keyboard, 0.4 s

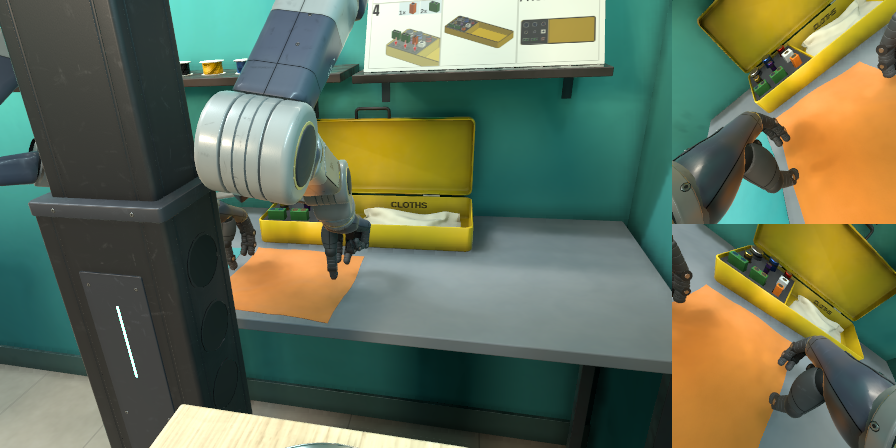R -22 433 822, -6 100 4, 29 -2 96, 44, tips 15 18 124, 24 76 126, 6 77 125, -10 40 66, -21 39 59. L -220 435 883, 7 100 0, -29 2 -96, 43, tips 15 -18 124, 24 -76 126, 7 -76 125, -10 -40 66, -21 -39 59. Base. Camera 480, -2 39 92, 100 6 0

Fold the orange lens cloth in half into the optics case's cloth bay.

R> d2 f28 w1 e1 L> d3 f28 w1 e1
